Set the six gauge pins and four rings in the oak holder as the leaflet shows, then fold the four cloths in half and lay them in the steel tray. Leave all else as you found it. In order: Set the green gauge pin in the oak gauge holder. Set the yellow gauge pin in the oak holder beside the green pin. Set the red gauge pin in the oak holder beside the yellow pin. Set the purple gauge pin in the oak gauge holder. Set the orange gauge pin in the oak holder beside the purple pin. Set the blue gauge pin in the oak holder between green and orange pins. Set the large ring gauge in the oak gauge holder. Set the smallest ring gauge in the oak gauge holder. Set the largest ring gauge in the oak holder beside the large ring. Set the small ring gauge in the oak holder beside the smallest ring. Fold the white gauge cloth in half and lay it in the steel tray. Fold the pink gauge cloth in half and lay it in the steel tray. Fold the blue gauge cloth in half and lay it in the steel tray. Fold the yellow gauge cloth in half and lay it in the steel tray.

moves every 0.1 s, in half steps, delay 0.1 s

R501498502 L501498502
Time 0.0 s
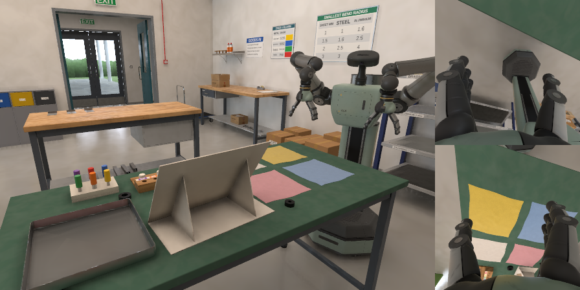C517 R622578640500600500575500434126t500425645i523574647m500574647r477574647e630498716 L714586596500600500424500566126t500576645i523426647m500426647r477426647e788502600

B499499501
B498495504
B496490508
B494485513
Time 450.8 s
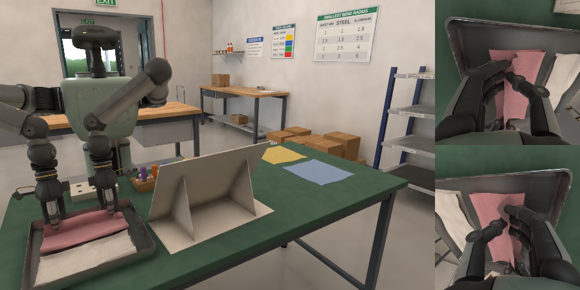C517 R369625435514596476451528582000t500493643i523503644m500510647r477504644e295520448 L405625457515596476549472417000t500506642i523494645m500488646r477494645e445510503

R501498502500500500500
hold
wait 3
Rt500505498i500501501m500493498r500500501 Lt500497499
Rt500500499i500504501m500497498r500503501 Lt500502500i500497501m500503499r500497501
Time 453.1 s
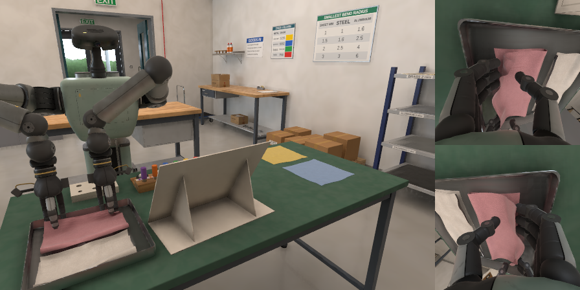C517 R368623437514596477451527583027t500477645i523521647m500521647r477521647e293519449 L404623459514596477549473417027t500523645i523479647m500478646r477479647e445508504

R494486514m500502500 L494488514t500503500m500498500r500498500
R492486515t500498500 L494486514t500502500r500498500
R492486517502500499500t500498500i500502500m500502500r500502500 L492486517t500502500i500498500m500498500r500498500
R494486516e495488505 L492486517502500501500
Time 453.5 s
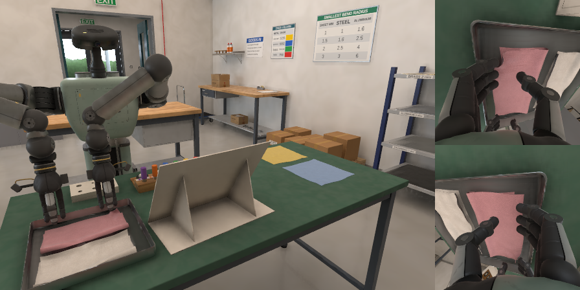C517 R366621440514596477451527583031t500475645i523524647m500524647r477524647e292517450 L402621462514596477549473417032t500526645i523476647m500476646r477476647e445507504

R494484514 L494484514
R494482514501500502500 L494480514
R494478516 L494480516
R492476517502500501500 L494478516502500501500
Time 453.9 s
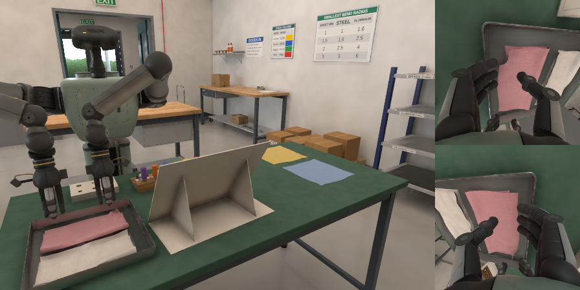C517 R365617442513597478450526583033t500474645i523525647m500525647r477525647e290515451 L401617465513597478549474417034t500526645i523475647m500475647r477475647e445504506

R493476512502500501500 L494476514r500499500
R496476509502500501500 L494474510502500501500
R500474508503500503500 L500474506502500501500
R505472505503500503500 L505472503502500501500
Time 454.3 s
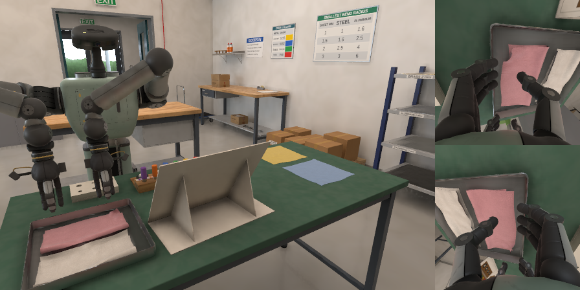C517 R363612445513597480450524583033t500474645i523525647m500525647r477525647e288512453 L399612467512597480549476416034t500526645i523475647m500475647r477475647e446501507

R511468503502500501500 L511468503503500503500
R516464504502500501500 L516466504503500503500e516478518
R521462507503500503500t500499500m500501500 L518462505502500501500t500501500m500499500e516476520
R522460506 L521462507502500501500e520480521
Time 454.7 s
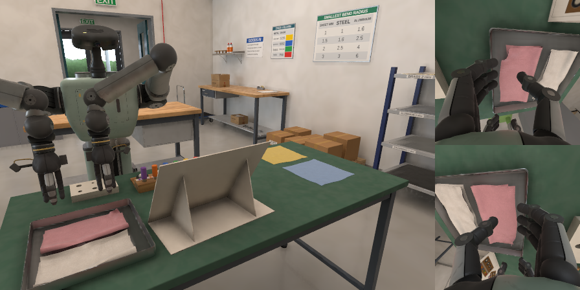C517 R366605445511598482450521584034t500474645i523525647m500525647r477525647e290508454 L402605468511598482550479416034t500526645i523475647m500475647r477474647e449497511

R522462506502500501500 L522464506502500501500
R522464506502500501500 L524464506502500501500
R522468506502500501500 L524466506502500501500
R520472505502500501500 L520472505502500501500
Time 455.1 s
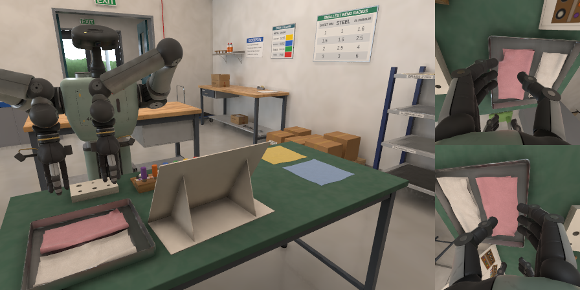C517 R371597446510598484450519584035t500473645i523525647m500526647r477525647e294503455 L407597468510598484550481416035t500527645i523475647m500474647r477474647e454493516

R518476505i500501500r500501500 L516478504i500499500
R512484505 L511484503
R505492503 L507490504
hold
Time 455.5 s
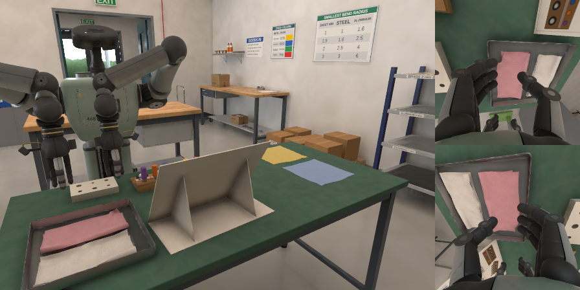C517 R374593446509598485450518585035t500473645i523526647m500526647r477526647e297501455 L410593469509598485550482415035t500527645i523474647m500474647r477474647e457491519

hold
R501498504
hold
B500502500
B500506501
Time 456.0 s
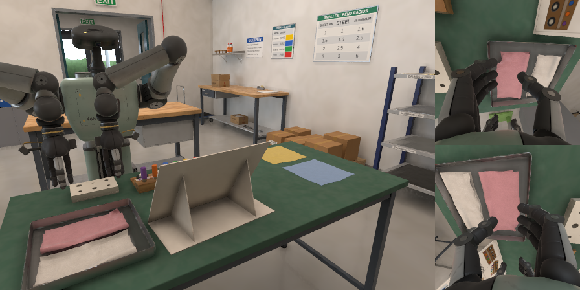C517 R374593446509598485450518585035t500473645i523526647m500526647r477526647e297500455 L410593469509598485550482415035t500527645i523474647m500474647r477474647e457490520

B500511502
B501518503
B501524504
B501530505
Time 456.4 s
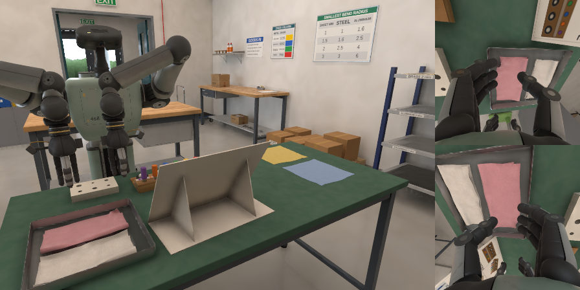C517 R380593449510598485449518584035t500473645i523526647m500526647r477526647e302500457 L416593472509598485551482416035t500527645i523474647m500474647r477474647e462490522

B502535507
B502540507
B502544508
B502549509
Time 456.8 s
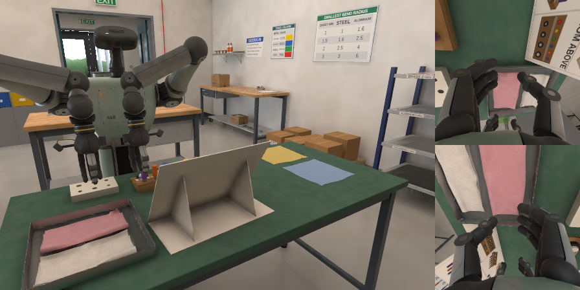C517 R398593456510598485447518583035t500473645i523526647m500526647r477526647e319500461 L433593479510598485552482417035t500527645i523474647m500474647r477474647e477490530

B502553510
B502558510
B502561511
B502564511
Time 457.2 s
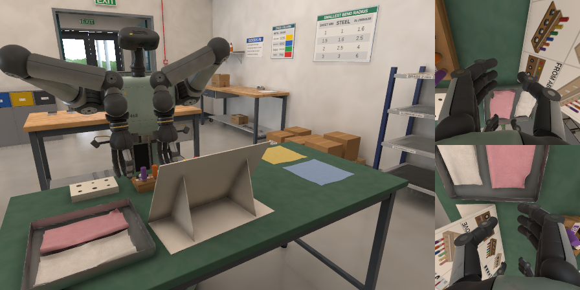C517 R423593466510598485445518582035t500473645i523526647m500526647r477526647e343500470 L458593491510598485555482418035t500527645i523474647m500474647r477474647e500490543

B502567512
B502567512
B503570513
B503572513
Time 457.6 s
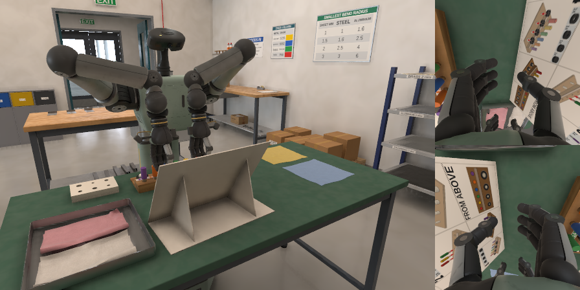C517 R454593481511598486442518579035t500473645i523526647m500526647r477526647e373500481 L488593507511598486558482421035t500527645i523474647m500474647r477474647e527490560

B503572513
B502573513
B502572512
B502572513
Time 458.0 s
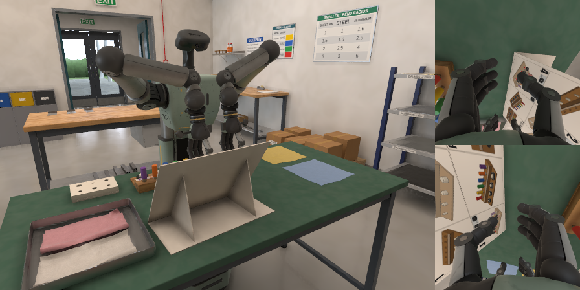C517 R488593498511598486439518577035t500473645i523526647m500526647r477526647e406500494 L520593525511598486561482423035t500527645i523474647m500474647r477474647e557490579

B503569512
B503568512
B502564512
B502562512
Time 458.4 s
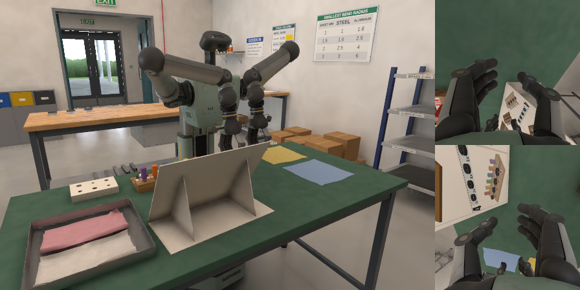C517 R519593515512598487436518575035t500473645i523526647m500526647r477526647e438500509 L550593543511598486564482425035t500527645i523474647m500474647r477474647e585490599

B502559510
R496498501500500500500 B502557510
B502552509
B502546508
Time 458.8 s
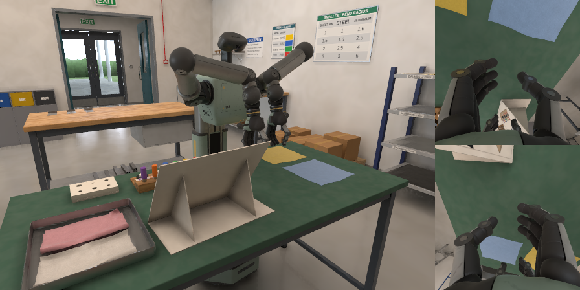C517 R544593531512598487433518573035t500473645i523526647m500526647r477526647e465500522 L575593560512598487566482427035t500527645i523474647m500474647r477474647e608490618

L496498499502500499500 B502543508
B502538507
B501532506
B501527505
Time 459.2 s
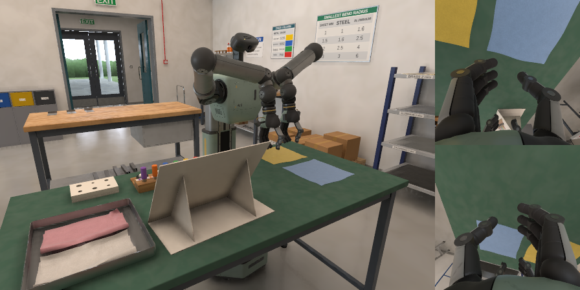C517 R562593542512598487432518571035t500473645i523526647m500526647r477526647e483500532 L592593572512598488568483429035t500527645i523474647m500474647r477474647e625490631

B501520503
B501515502
L495500497 B500509502
hold
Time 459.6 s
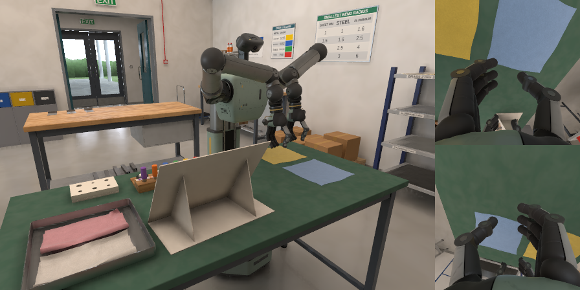C517 R570593547512598487431518570035t500473645i523526647m500526647r477526647e493500537 L599593578512598488569483429035t500527645i523474647m500474647r477474647e633490638

hold
L498498501
R504500501 L506500500
R516504500501502502500 L518504499501502502500
